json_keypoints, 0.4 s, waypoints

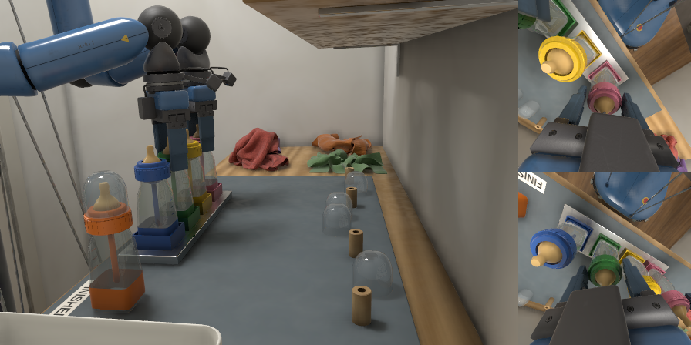R 406 -42 148, 0 0 -100, -65 76 0, 64. L 407 126 148, 0 0 -100, -64 76 0, 64. Base. Camera 700 -764 306, -18 95 -24, 98 17 -5
{"right": {"points": [406.6, -42.0, 268.0, 433.8, -74.3, 148.0, 379.0, -10.0, 148.0]}, "left": {"points": [406.8, 125.9, 267.6, 379.6, 158.2, 147.6, 434.0, 93.7, 147.6]}, "base": [0.0, 0.0, 0.000]}

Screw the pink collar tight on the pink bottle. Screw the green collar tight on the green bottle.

{"right": {"points": [407.1, -41.9, 267.9, 448.5, -49.6, 147.9, 365.4, -34.5, 147.9]}, "left": {"points": [406.4, 125.8, 267.8, 364.9, 133.3, 147.8, 447.9, 118.5, 147.8]}, "base": [0.0, -0.1, 0.000]}
